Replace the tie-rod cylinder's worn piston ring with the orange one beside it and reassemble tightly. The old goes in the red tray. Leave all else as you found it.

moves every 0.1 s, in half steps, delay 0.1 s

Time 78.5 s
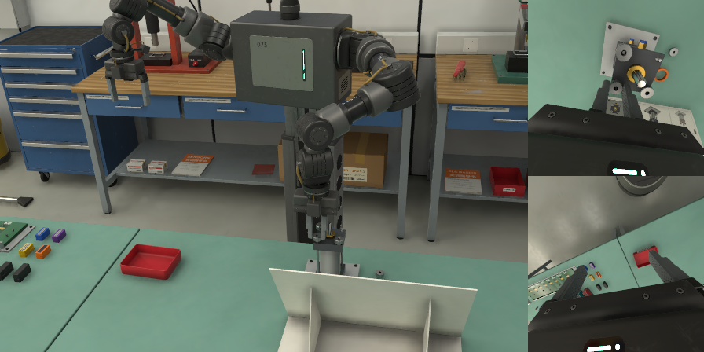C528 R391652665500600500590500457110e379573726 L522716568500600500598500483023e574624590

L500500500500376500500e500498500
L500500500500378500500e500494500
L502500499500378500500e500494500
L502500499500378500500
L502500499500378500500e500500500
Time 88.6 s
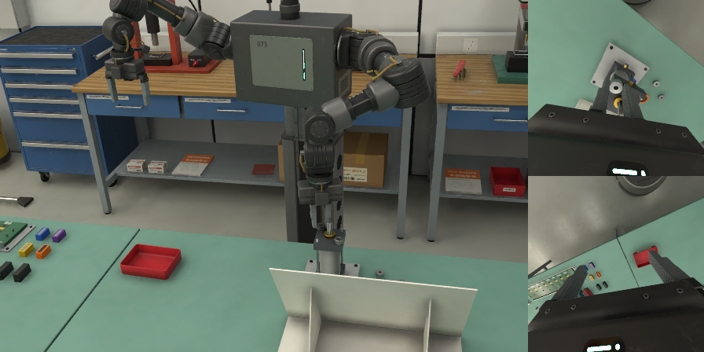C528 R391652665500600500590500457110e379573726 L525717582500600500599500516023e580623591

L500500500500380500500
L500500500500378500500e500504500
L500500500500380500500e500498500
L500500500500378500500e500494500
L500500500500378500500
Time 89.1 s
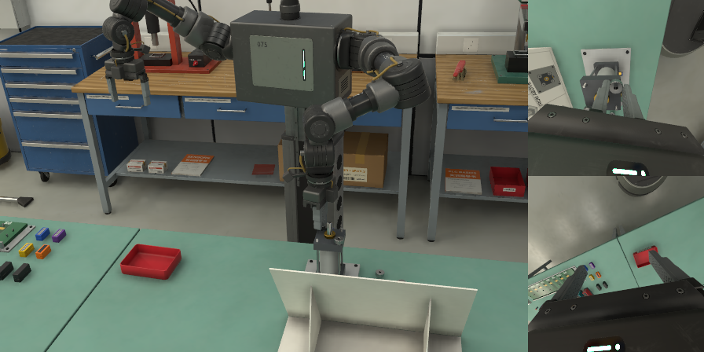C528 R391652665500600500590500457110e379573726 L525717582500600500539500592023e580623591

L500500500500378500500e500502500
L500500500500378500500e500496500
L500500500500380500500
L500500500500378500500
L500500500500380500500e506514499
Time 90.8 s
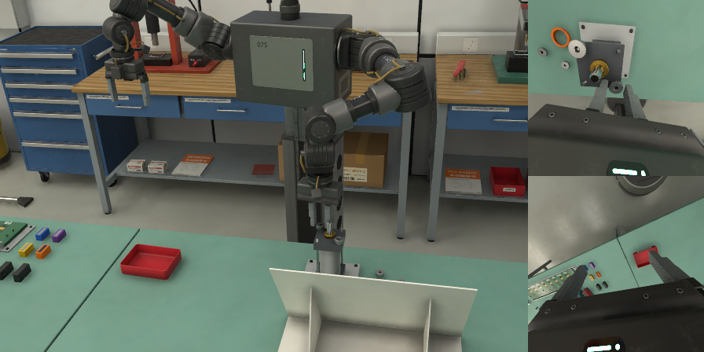C528 R391652665500600500590500457110e379573726 L525717581500600500408500540029e581625591

L501500502500570500500
L500500500500606500500e494482501
L500500500500620500500
L500498500500622500500
L500498500500624500500
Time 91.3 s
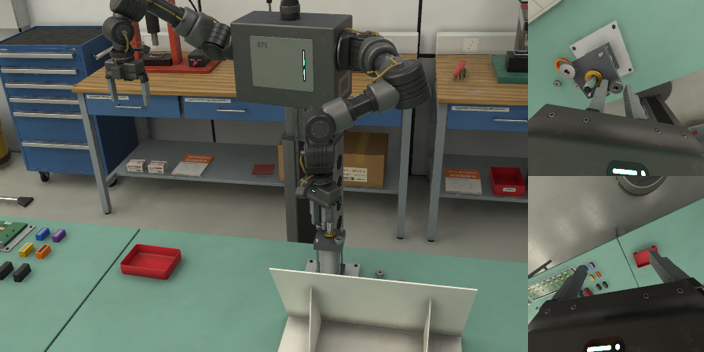C528 R391652665500600500590500457110e379573726 L525717582500600500446500584029e580623591

L500500500500624500500e494480501
L500500500500622500500
L500500500500624500500
L500500500500624500500e490480502
L500500500500624500500
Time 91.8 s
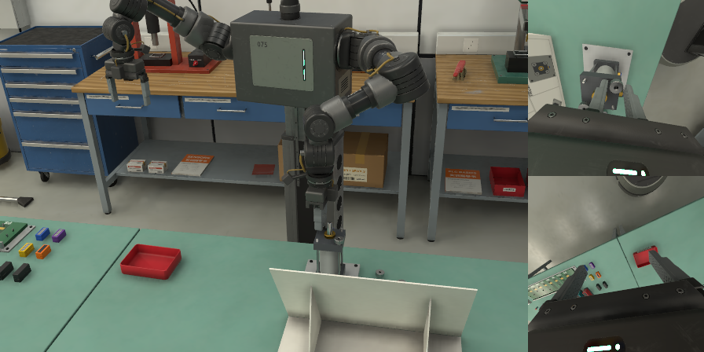C528 R391652665500600500590500457110e379573726 L525717582500600500544500590029e578619591

L500498500500622500500
L501500502500624500500e488476503
L500500500500622500500e496484502
L502500499500622500500e500500500
L502500499500624500500
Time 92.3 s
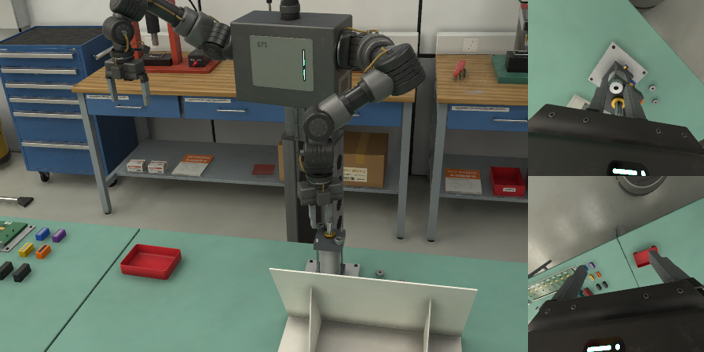C528 R391652665500600500590500457110e379573726 L525717582500600500600500508029e576614592

L500500500501622502500e504502500
L500500500501622502500
L500500500500622500500
L500498500500624500500e500500500
L498500501500624500500
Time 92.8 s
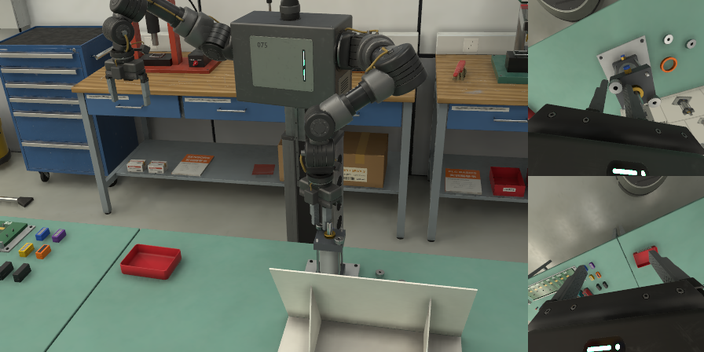C528 R391652665500600500590500457110e379573726 L526717581500600500559500419029e576614592

L500500500500622500500
L502500499500624500500e502504499
L500500500500624500500
L501502502500598500500
L500500500500554500500
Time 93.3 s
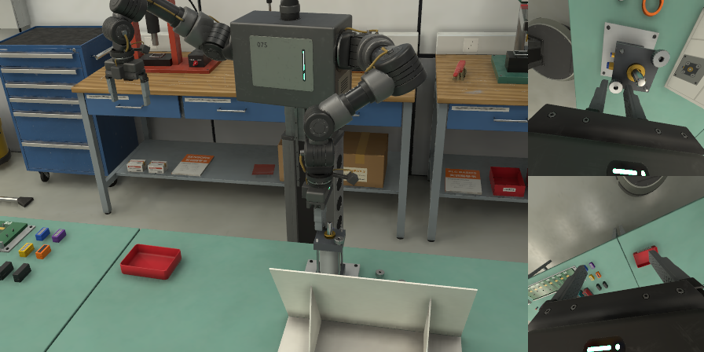C528 R391652665500600500590500457110e379573726 L525717581500600500460500408029e576615592

hold
hold
L500500500500500500471
hold
hold
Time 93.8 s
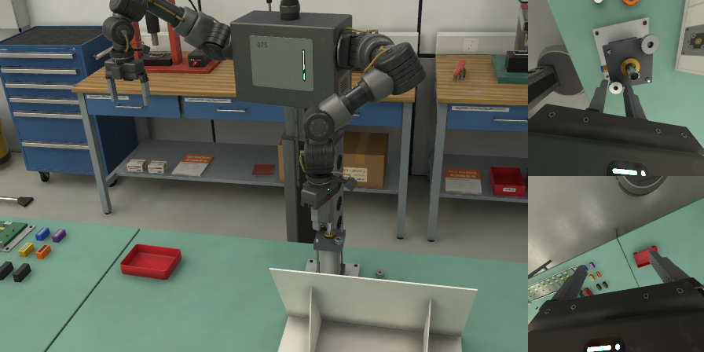C528 R391652665500600500590500457110e379573726 L525717581500600500439500421029e576614592

hold
L500500500500476500500
L500500500500432500500
L500500500498394501500
L500500500498378501500
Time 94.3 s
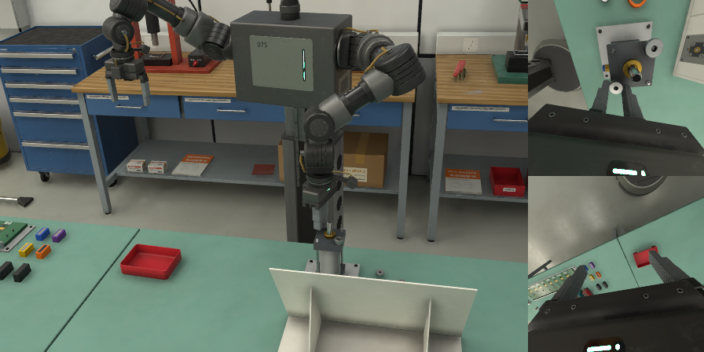C528 R391652665500600500590500457110e379573726 L525717582500600500454500411023e576615592

L500500500498376501500
L500500500500376500500e510518498
L500500500500376500500
L500500500500376500500
L500500500498378501500e506514499
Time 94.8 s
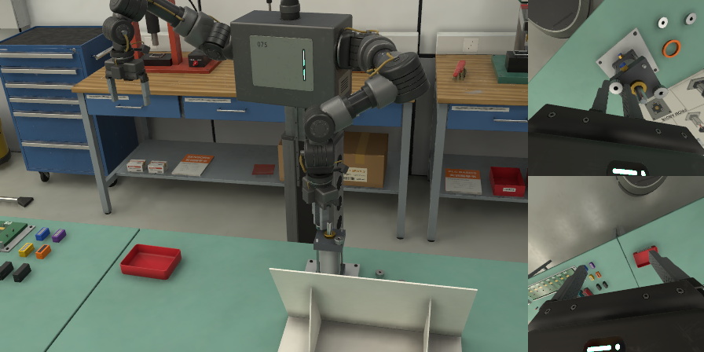C528 R391652665500600500590500457110e379573726 L525717582500600500552500415023e579620591

L500500500498376501500
L500500500500376500500
L500500500500376500500e502508499
L500500500500376500500e494496501
L500500500500376500500
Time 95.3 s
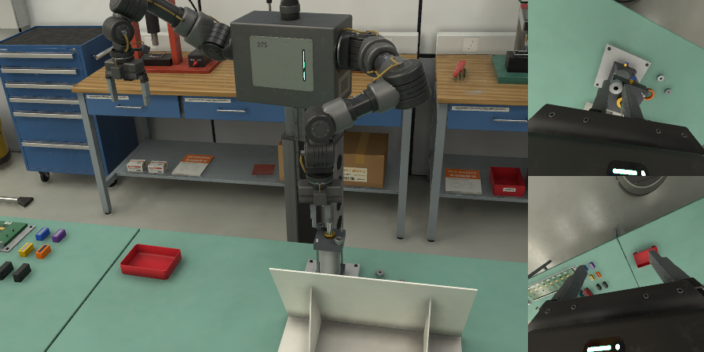C528 R391652665500600500590500457110e379573726 L525717582500600500600500501023e580623591

L500500500500376500500e500508500
L500500500500378500500e500494500
L500500500500378500500
L500500500500378500500e500502500
L500500500500374500500e500500500
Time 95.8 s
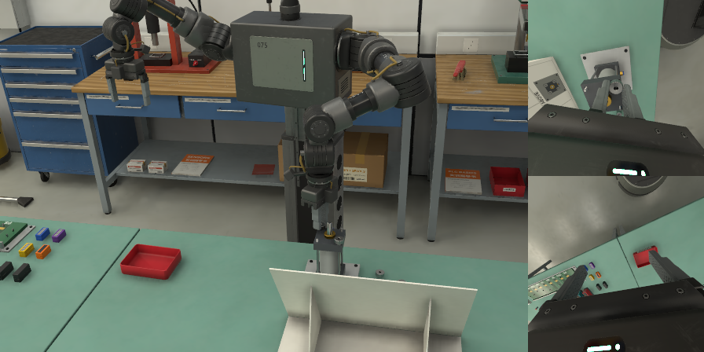C528 R391652665500600500590500457110e380573726 L525717582500600500551500586023e580623591

L500500500500376500500e502496499
L500500500500376500500
L500500500500376500500e500498500
L500500500500376500500e500494500
L500500500500378500500
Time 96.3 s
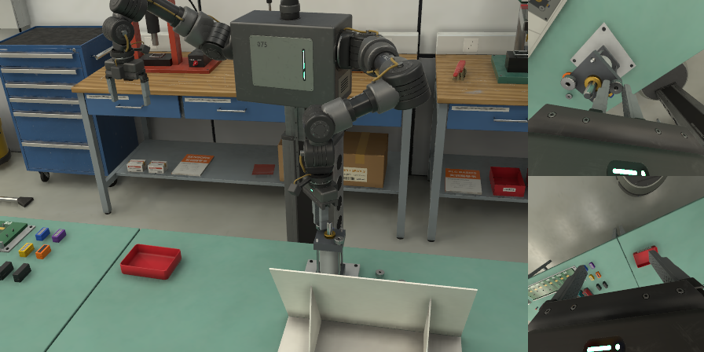C528 R391652665500600500590500457110e379573726 L525717582500600500452500588023e580623591

L500500500500402500500
L500500500500444500500
hold
hold
hold
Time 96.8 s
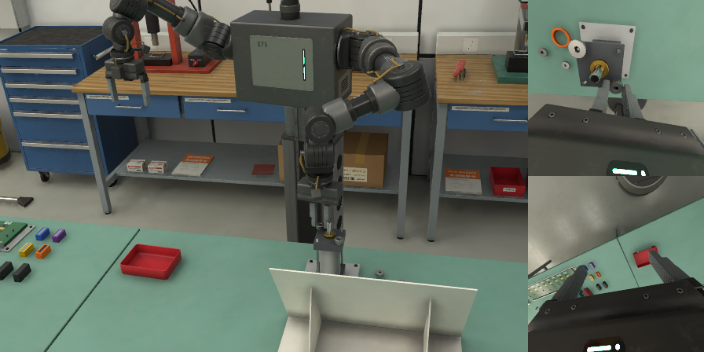C528 R391652665500600500590500457110e379573726 L525717581500600500408500540023e580624591

L500500500500500500510
L500500500500500500506
hold
hold
hold
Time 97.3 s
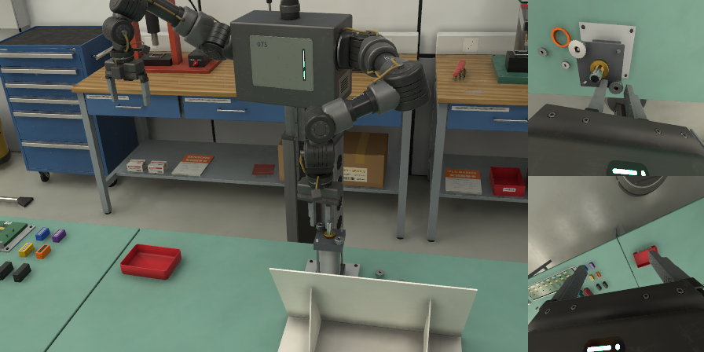C528 R391652665500600500590500457110e379573726 L525717581500600500408500540029e580624591

hold
L500498500500526500500
L500500500500570500500e494486501
L500500500500606500500
L501500502500620500500
L500498500500622500500e492480501
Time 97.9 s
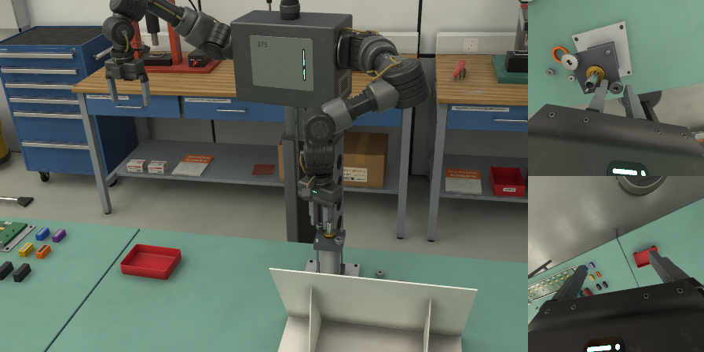C528 R391652665500600500590500457110e379573726 L525717581500600500430500571029e580623591

L500500500500622500500
L500500500500622500500
L501500502500622500500e490480502
L500500500500624500500
L502498499500624500500
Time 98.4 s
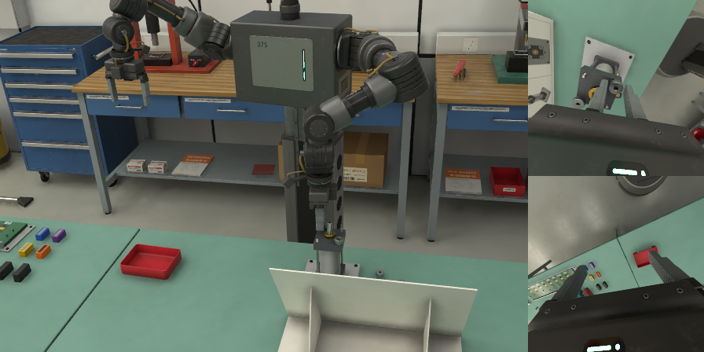C528 R391652665500600500590500457110e379573726 L525717582500600500525500597029e578618591

L500500500500624500500e494478502
L500500500500624500500
L500500500500624500500e498494501
L500500500500622500500
L502500499500622500500e506504499
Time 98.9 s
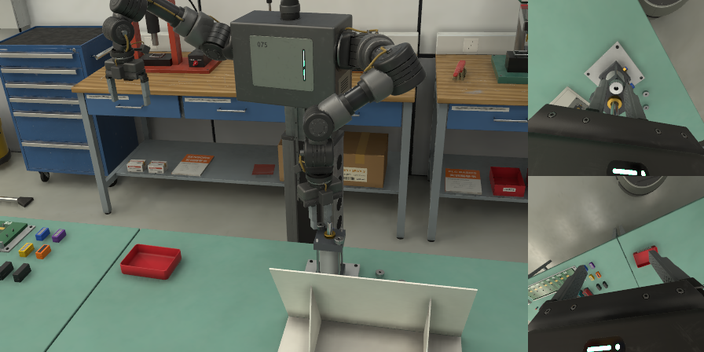C528 R391652665500600500590500457110e379573726 L525717582500600500596500528029e576614592

L502500499500624500500
L500500500500622500500
L498498501500622500500e500498500
L498498501500624500500e508508499
L500500500500624500500
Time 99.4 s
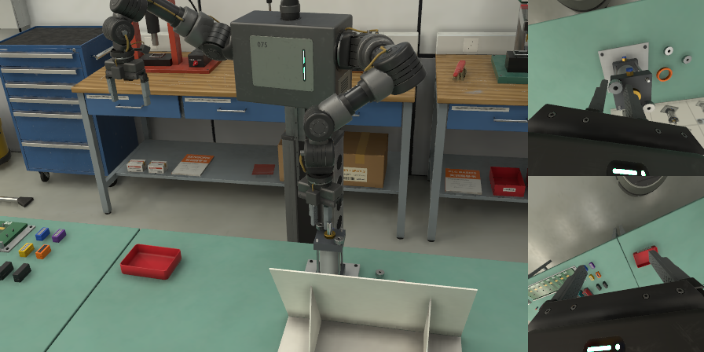C528 R391652665500600500590500457110e379573726 L525717581500600500574500432029e576614592

L502502499500622500500e500502500
L501500502500624500500
L501500502500624500500e498496501
L500498500500622500500e506504499
L500500500500598500500
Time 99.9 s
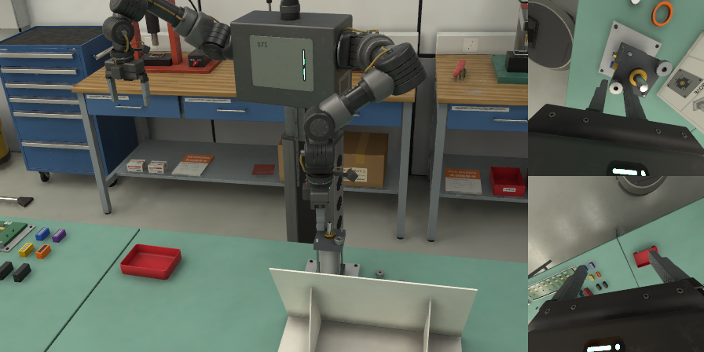C528 R391652665500600500590500457110e379573726 L525717582500600500479500402029e576614592

L502500499500554500500
hold
hold
L498500501500498500471
hold
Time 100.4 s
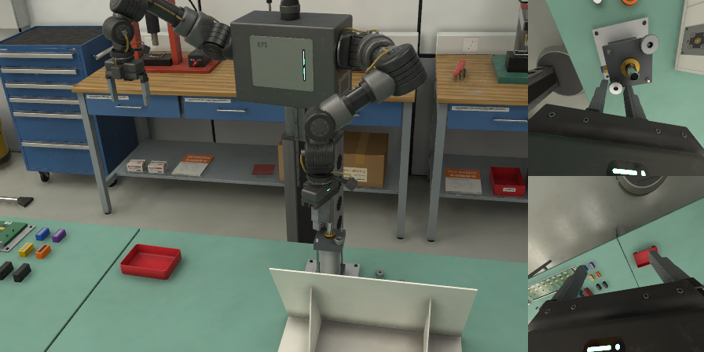C528 R391652665500600500590500457110e379573726 L525717581500600500439500421029e577614592

L500500500
hold
L500500500500476500500
L500500500500432500500
L500500500500396500500
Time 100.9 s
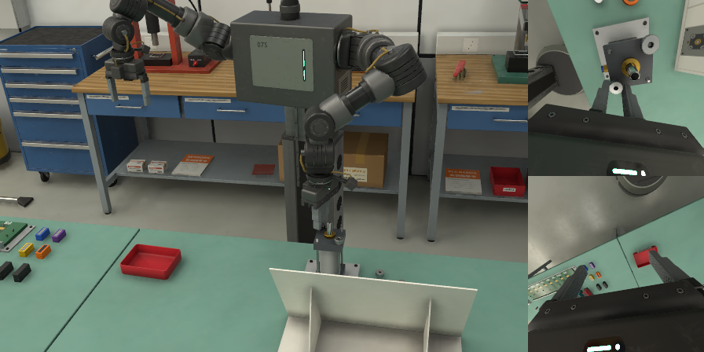C528 R391652665500600500590500457110e379573726 L525717582500600500443500418023e577615592

L500500500500380500500
L500500500500378500500
L500500500500376500500
L500500500500378500500e508514499
L500500500500376500500
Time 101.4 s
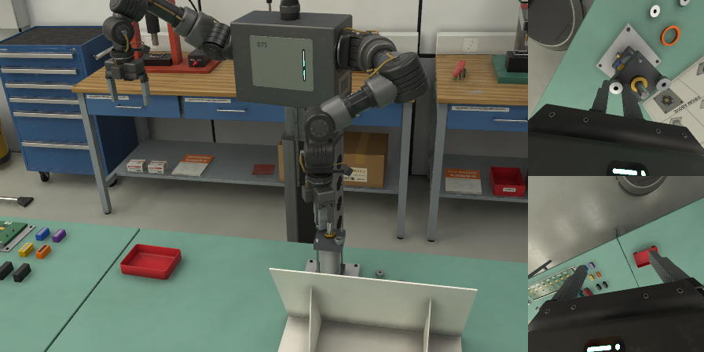C528 R391652665500600500590500457110e379573726 L525717582500600500534500406023e579620591

L500500500500376500500
L500500500500378500500
L500500500498376501500e506506499
L500500500498376501500e500494500
L500500500500376500500
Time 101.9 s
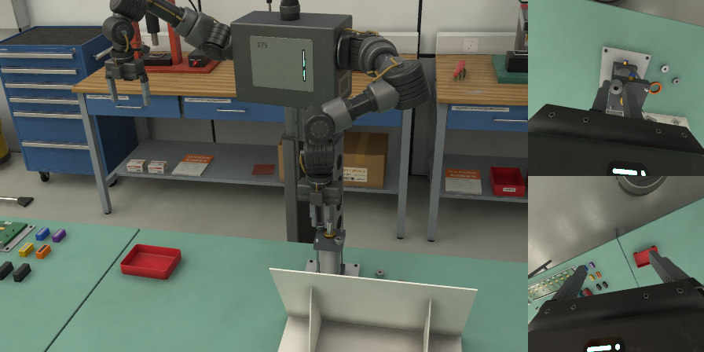C528 R391652665500600500590500457110e379573726 L525717582500600500598500480023e580623591

L500500500500378500500e502506499
L500500500500378500500e500494500
L500500500500376500500
L500500500500376500500e500502500
L500500500500376500500e500496500
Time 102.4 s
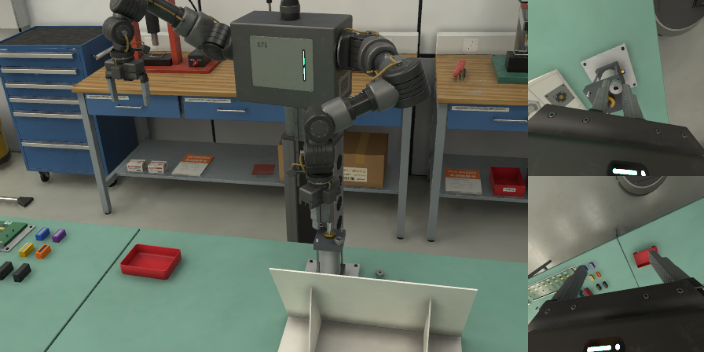C528 R391652665500600500590500457110e379573726 L525717582500600500567500574023e580623591

L500500500500376500500
L500500500500376500500e500502500
L500500500500376500500e500500500
L500500500500376500500e500494500
L500500500500378500500
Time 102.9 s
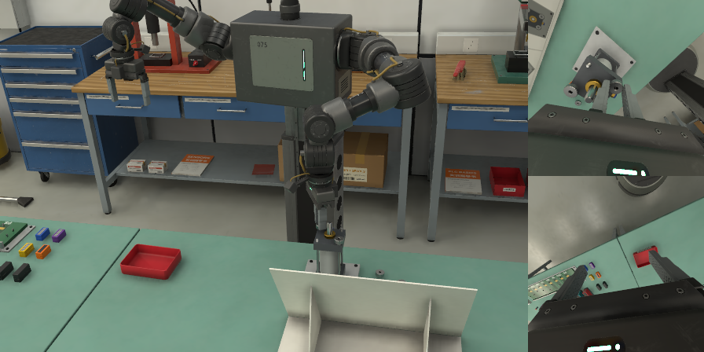C528 R391652665500600500590500457110e379573726 L525717582500600500470500595023e580623591

L500500500500376500500
L500500500500402500500
L500500500500444500500
hold
hold
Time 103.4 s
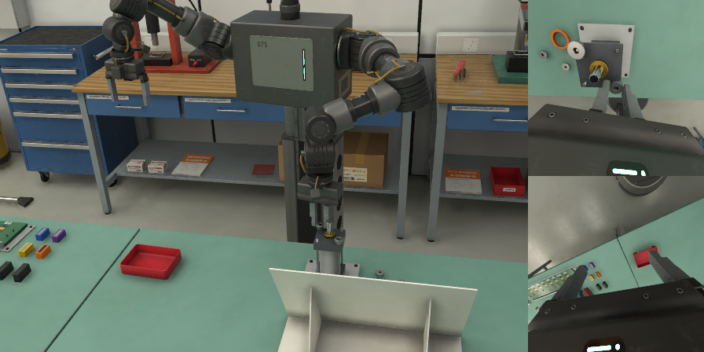C528 R391652665500600500590500457110e379573726 L525717582500600501409499541023e581625591

hold
L500500500500500500510
L500500500499500498506
hold
hold
